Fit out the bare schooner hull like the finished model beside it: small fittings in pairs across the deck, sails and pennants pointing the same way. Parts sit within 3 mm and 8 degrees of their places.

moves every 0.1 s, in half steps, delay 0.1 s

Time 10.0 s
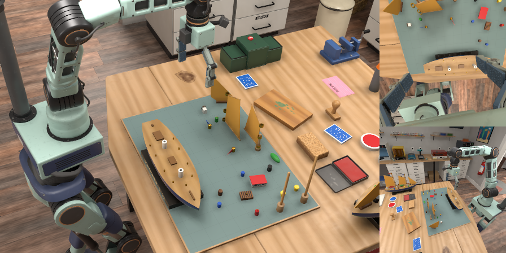C543 R509726551500600500554500416138e430660512

hold
R500494500
R500480500e500482500
R500464500e500464500
R500454500e500456500
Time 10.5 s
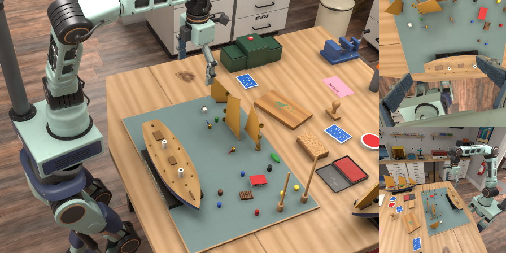C543 R509723551500600500554500416138e430659512

R500450500e500456503
R500456500e499458501
R500462500e500460500
R500472500e500462497
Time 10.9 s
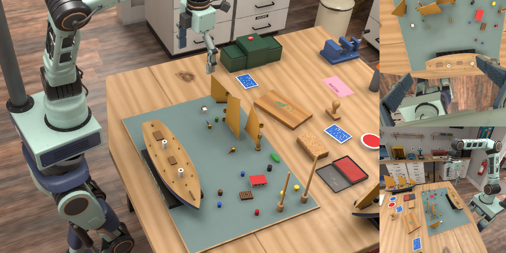C543 R508713551500600500554500416138e430649513

R500486500e501476496
Re500492497
hold
hold
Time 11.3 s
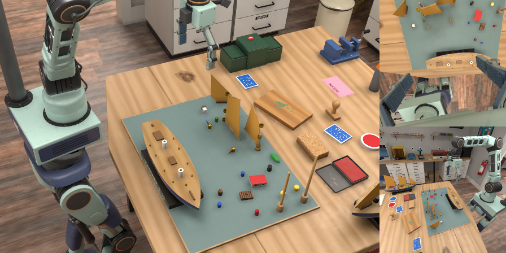C543 R509710551500600500554500416138e430644512

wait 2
B499497499
R500500500 B496492497
B493486496
B490481494
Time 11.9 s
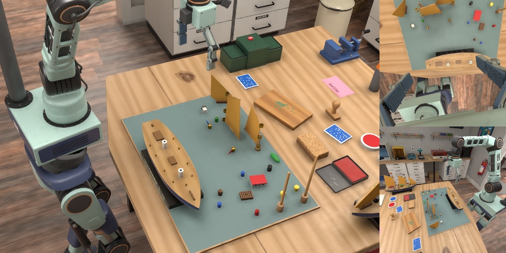C543 R509710550500600500554500416138e430644510

B487476493
B485472491
B484469490
B482467489
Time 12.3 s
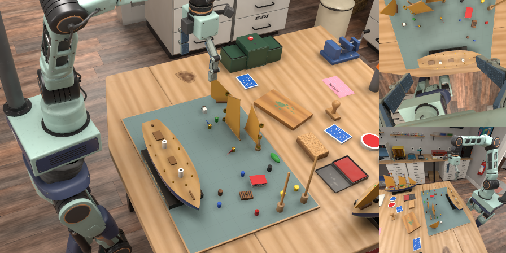C543 R510710536500600500552500415138e431644499

B482466489
B481465489
B482465489
B482466489
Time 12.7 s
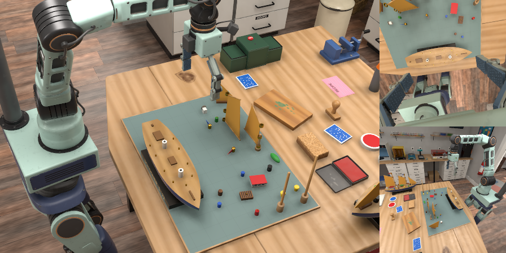C543 R511710515500600500549500413138e431644481

R500500500 B483468490
B485471491
B487475492
B490480494
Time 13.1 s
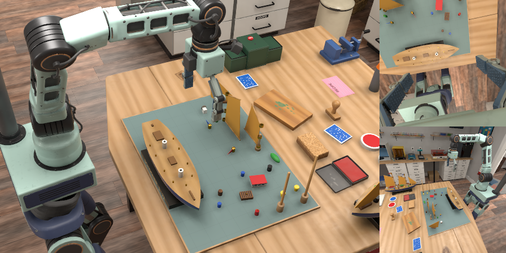C543 R512710495500600500547500412138e430644464

B492485495
B495490497
hold
hold
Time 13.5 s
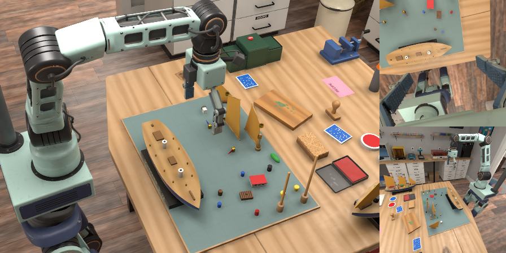C543 R512710485500600500545500411138e430644455

hold
hold
hold
hold
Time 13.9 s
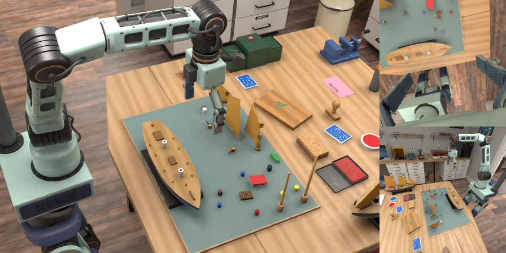C543 R512710486500600500545500411138e430644455

hold
R514504503500504500500
R531514509501508499460
R555532516501512496460
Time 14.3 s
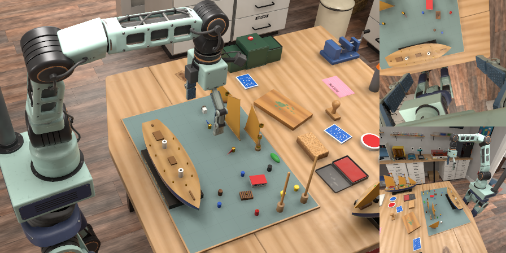C543 R514711486500600500543500410138e431644455

R571548521501516496460
R579556523501518496460
R583562525503520494460
R583560525503520492460
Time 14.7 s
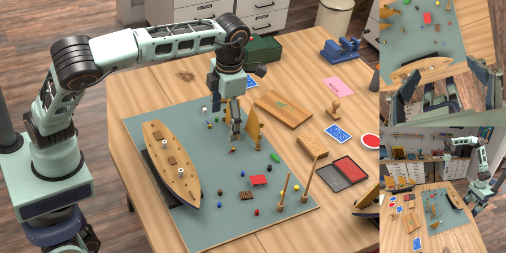C543 R529721490502600501532500405101e445649456

R583560525501520493460
R585560524501518493460
R583560522501518493463
R583560522501520493500
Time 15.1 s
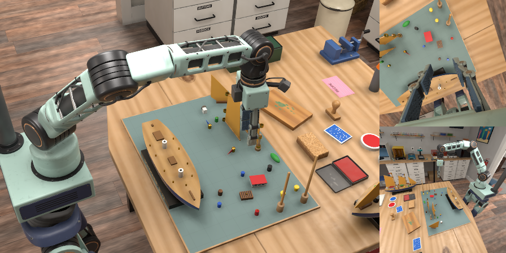C543 R548734495506600501518500402043e462658458

R583560525500520492500
R583562525500520492500
R583562522500520492500
R582566521501520493500
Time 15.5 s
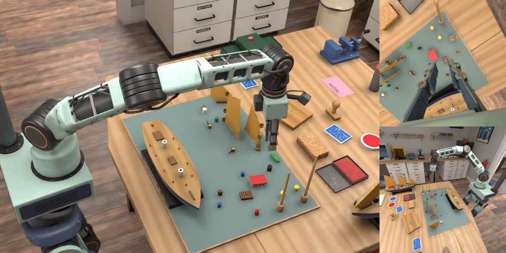C543 R566748500510599500503500400028e477670464

R576568521501518493500
R572574519500516492500e551574532
R565578518499516493500e546576533
R556586515500514494500e541574536
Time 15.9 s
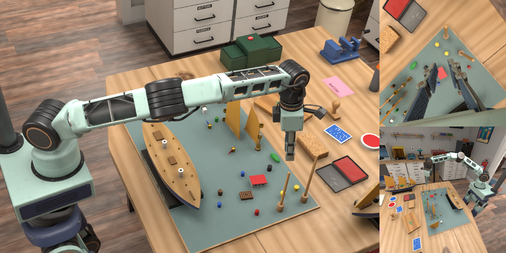C543 R582763505514599499490500401028e490685472

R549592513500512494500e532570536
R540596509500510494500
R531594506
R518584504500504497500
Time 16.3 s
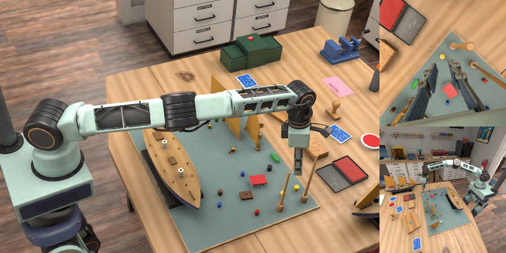C543 R592783507516599497481500402028e497702481

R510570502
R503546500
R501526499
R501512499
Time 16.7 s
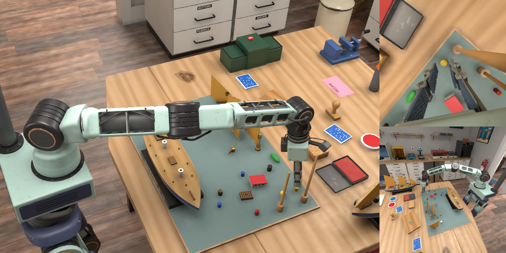C543 R593797508517599497480500402028e500712484

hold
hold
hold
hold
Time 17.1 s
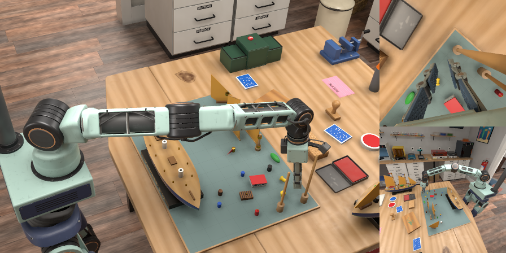C543 R594798508517598497480500402028e500713483

R491494508500512494500
R483488520497524489500
R470486529492536483500e485442490
R463492536490548479500e487452498
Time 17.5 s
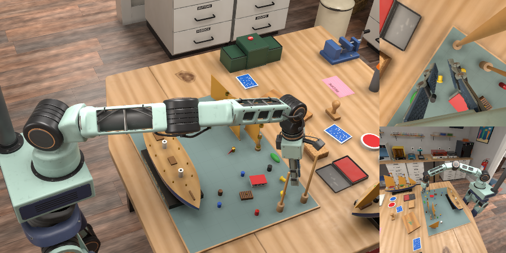C543 R591796510522597492468500405028e499707482

R464496535492546480500e494474508
R471500528493538484500e500488523
R481508518494524491500e501498521
R491512511496512496500
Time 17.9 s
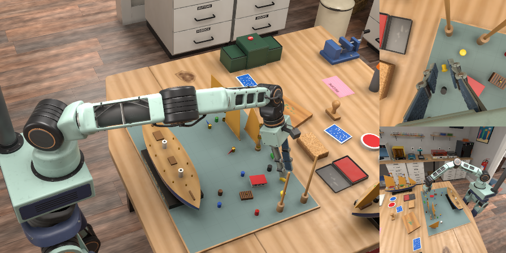C543 R584795517531592478441501419028e497700483

R497510503499506499500
hold
hold
R500516500497498503500
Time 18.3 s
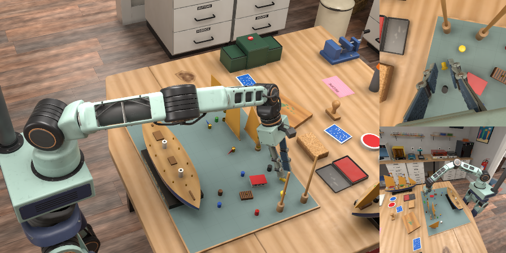C543 R584797518531592476438500422028e497700486

R500532500496498504500
R501538501496498504500
R500532500496498504500
R500518500496500501500
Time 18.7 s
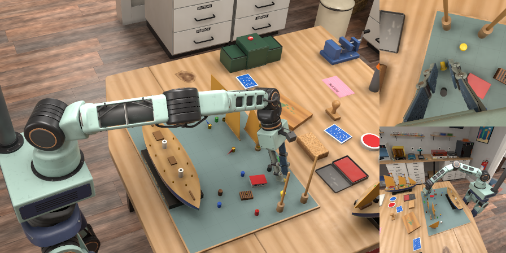C543 R584803518529592473439496421028e499705488

hold
R500498500500500500500
R499498499500500500473
hold
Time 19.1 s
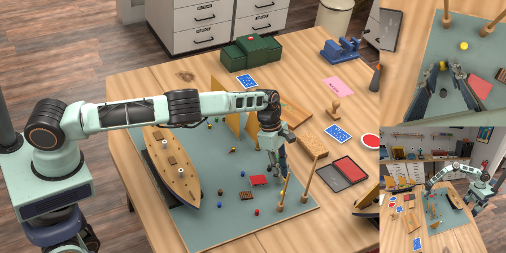C543 R584805518528592472439495421028e499707489

hold
hold
hold
hold
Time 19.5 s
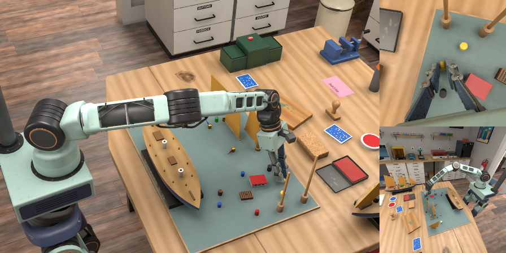C543 R583805518529592472439495421017e499707489

hold
hold
R499484501501500501500
R492466500504500504500
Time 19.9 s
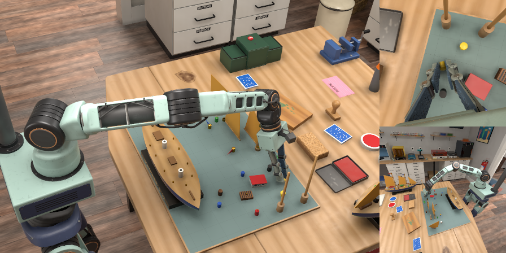C543 R583804518528592472439495421016e499707489

R465458498514502517500
R435462499525502531500
R415472499534504543500
R408484500538506547500
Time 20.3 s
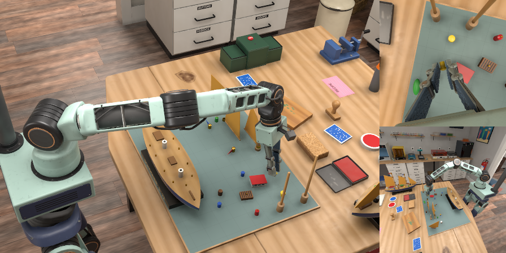C543 R574796518514598485438496421016e497701482

R405490500539506546500
R404492502539504546500
R402494500541504547500e489530438
R404500502541506547500e488530445
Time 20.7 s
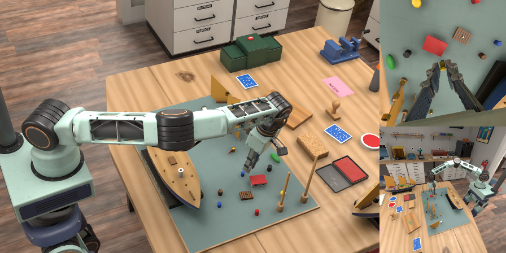C543 R553793518481597513437498423016e495704466

R409514502539506543500e491534453
R421532502535506539500e493540465
R445544501524504527500e500538483
R473546501511502514500e503532497
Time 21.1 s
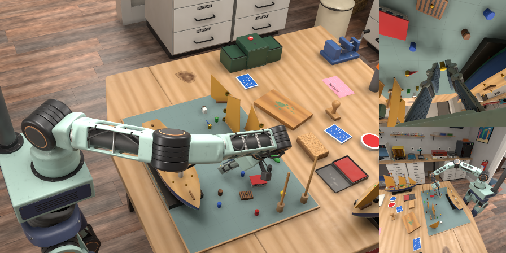C543 R535798519456581540433500426016e493710455

R490536501504500504500
R497524500
hold
hold
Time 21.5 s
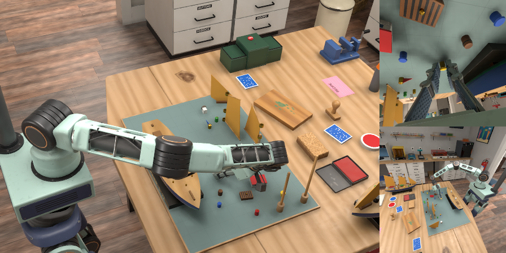C543 R533805519453578542433500426016e493716455

hold
R500500500500500500510
hold
hold
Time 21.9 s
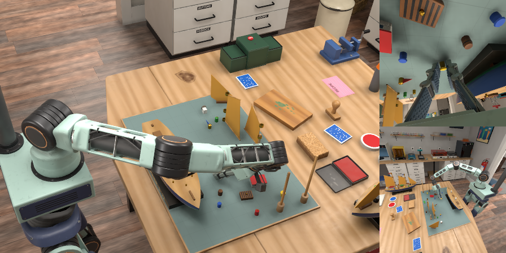C543 R533805519453578542433500426019e493716455

hold
R500492500
R501478499
R500470500494500494500
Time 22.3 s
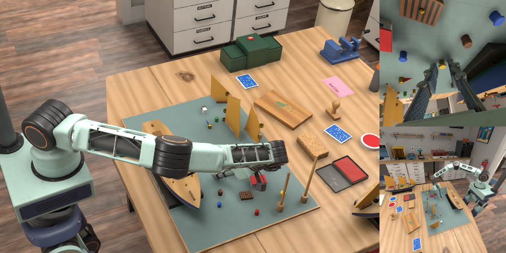C543 R533803519453578542433500426026e493716455

R497472503485500484500
R496476504476500473500
R494478506468500464500
R494482506466500463500
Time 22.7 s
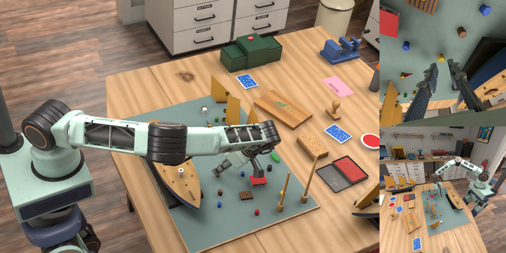C543 R533798519466589531433500426026e490703454

R494488506471500467500
R497498503480500477500
R499506501490500487500
R500508500
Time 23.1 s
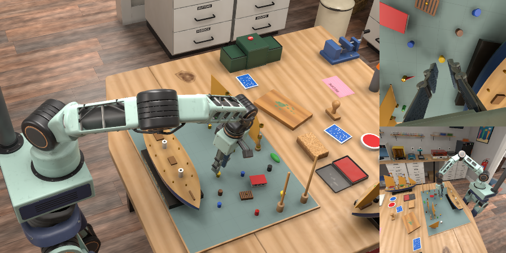C543 R532796520486598513433500426026e485684461

hold
R500502500500500500500
hold
hold
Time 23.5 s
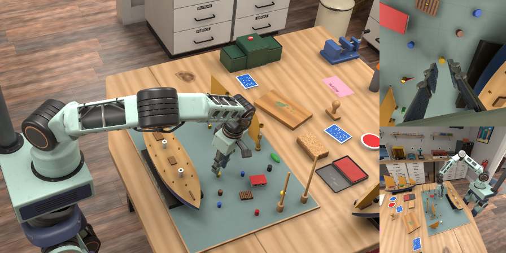C543 R531797520487598512433500426026e485683461

hold
R500518500
R500536500
R500538500
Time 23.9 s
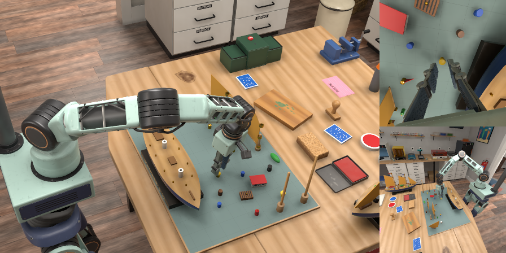C543 R531800520487598512433500426026e486684461

R500528503
R499516501
R500506500
hold
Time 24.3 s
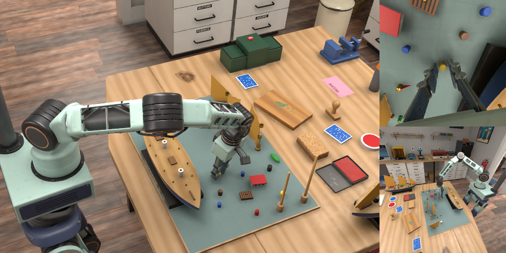C543 R531805521487598512433500426026e488688462

R500500500500498500474
hold
hold
hold
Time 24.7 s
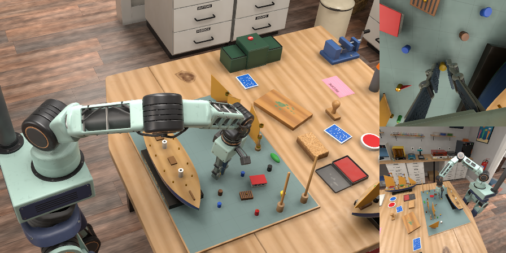C543 R531805521487598512434500425017e488688462

hold
hold
hold
hold
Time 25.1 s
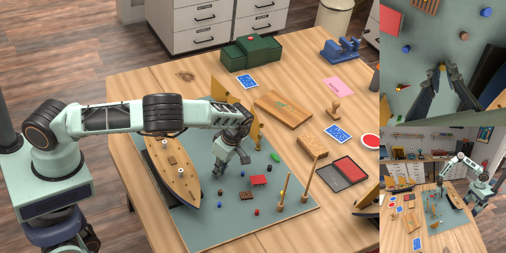C543 R531805521487598512434500425015e488688462

R500482500
R497460497
R484438496
R468424495
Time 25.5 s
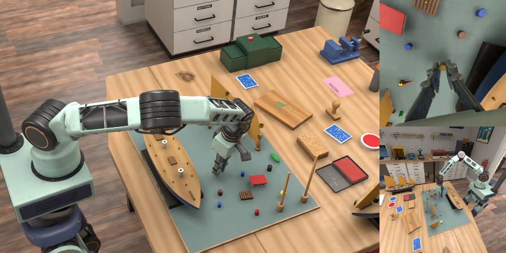C543 R531799520487598512434500425015e486685461

R448426490499500501500
R431440487
R422452484
R422460484
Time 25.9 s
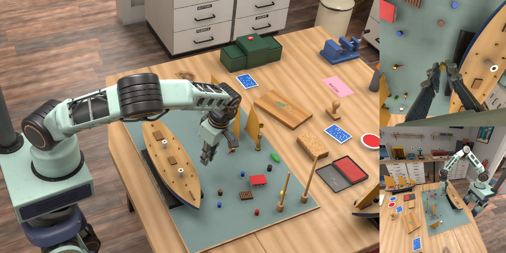C543 R518784518488599511433500425015e476672458

R435474488
R453488492
R476502496
R490510498
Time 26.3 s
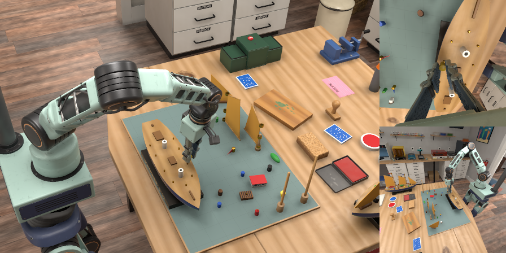C543 R506780516487599511434500425015e465663455

R497510500
hold
hold
R500506500
R500510500
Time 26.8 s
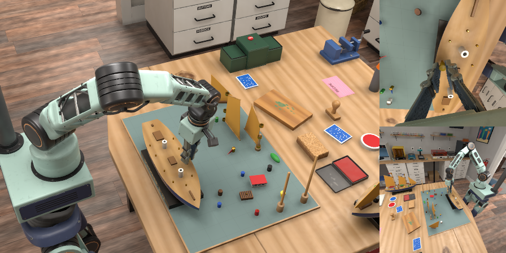C543 R505781516487598511434500425015e465663455

R500512500
R500512500
R500512500
R500510500501502499500
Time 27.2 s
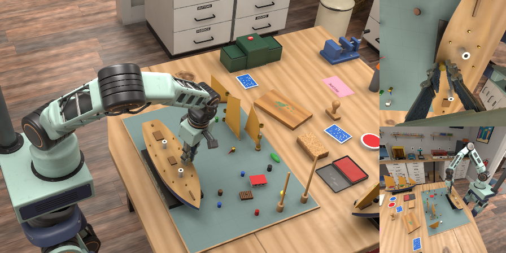C543 R505784516486598511434500425015e467664455

R500506500
R500502500500500500500
hold
hold
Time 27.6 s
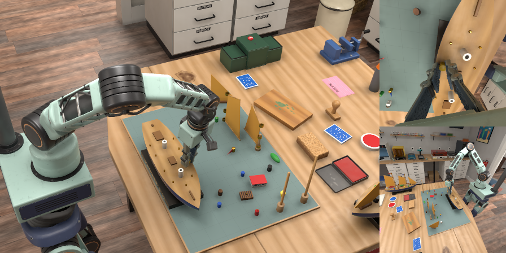C543 R505785516487598512433500426015e467664455

R500502500500500500510
hold
hold
hold
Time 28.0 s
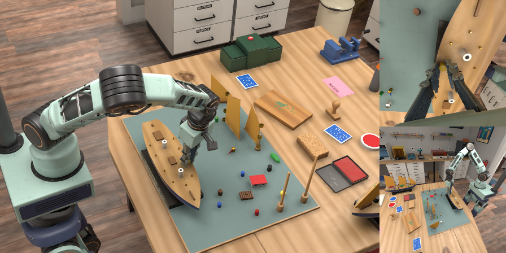C543 R505785516487598512433500426023e467665455

R500490500
R501470499
R518462502499500499500
R545470506496500496500
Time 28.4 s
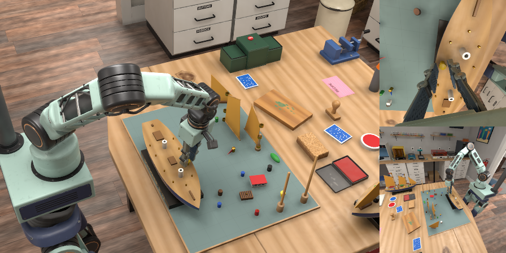C543 R505782516487598512433500426025e466663455

R571494512494500494500
R592516514493500493500
R602530515493500493500
R602536515492500491500
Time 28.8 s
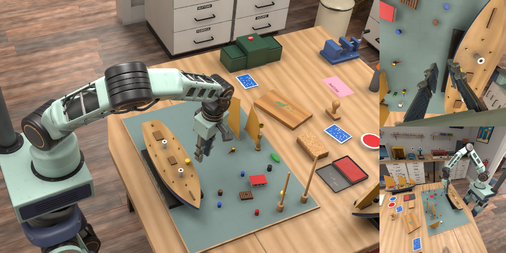C543 R520780518491599508433500426025e472667459

R603538514493500490500
R602538515493500490500e555562536
R588542512493500490500e549566527
R565548509494500491500
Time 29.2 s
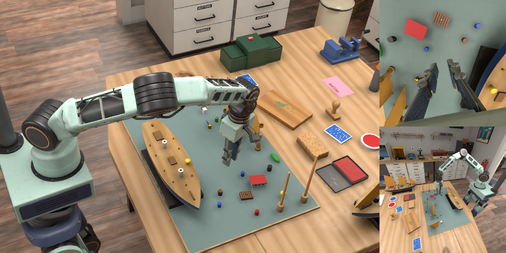C543 R542788521496600503433499426025e485680468

R541546505
R518534502499500496500
R504520501
R500508500
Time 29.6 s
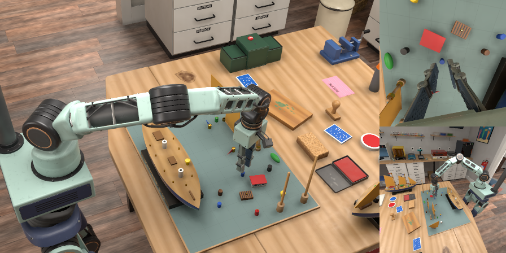C543 R552797522499600500433499426025e492690472

hold
hold
hold
R500518500
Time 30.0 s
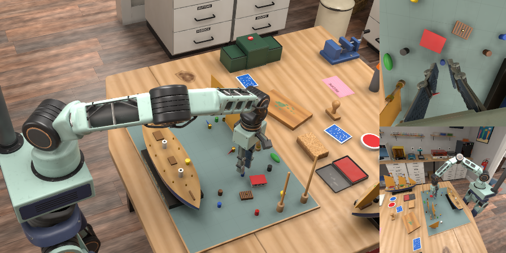C543 R552798522500600500433500426025e492690472

R500534500
R500536500
R501528501
R499516501
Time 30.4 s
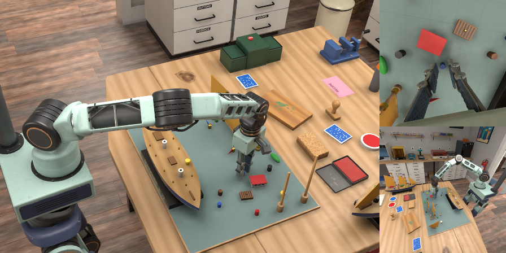C543 R552804522500600500433500426025e493693472

hold
R500500500
R501500499500500500475
R500500500
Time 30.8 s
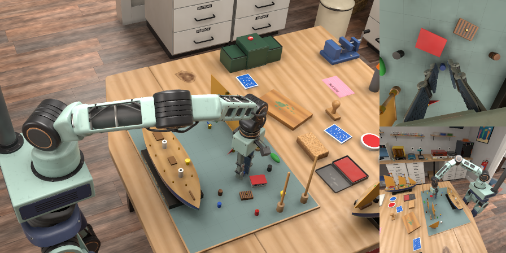C543 R552805522500600500433500426025e493694472

hold
hold
hold
hold
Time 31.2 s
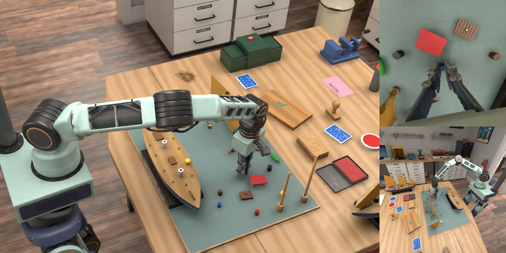C543 R552805522500600500433500426012e493694472

hold
hold
R497480500
R489460503
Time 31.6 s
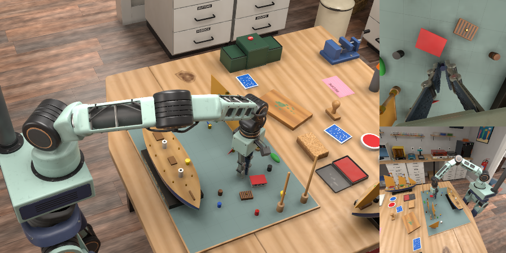C543 R552805522499600500433500426012e493694472

R460446514e480464480
R430446526500500500500e473456476
R413454532
R403464536
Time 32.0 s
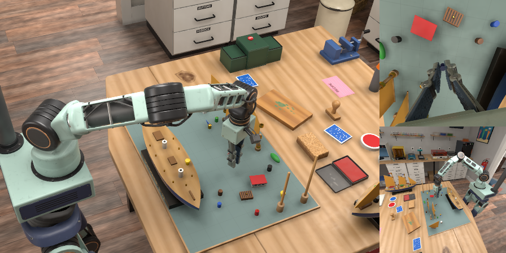C543 R541794526501600500433501426012e489686469

R402470537
R403470536
R402470537
R401470536
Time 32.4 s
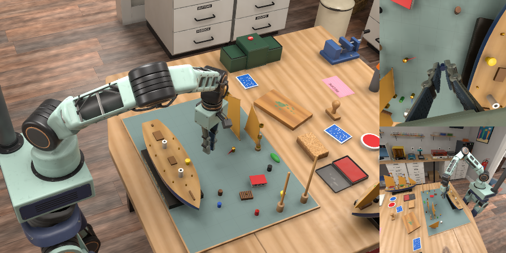C543 R520787534501600500433500426012e482673470

R403470536
R408472534
R423480527
R442488521
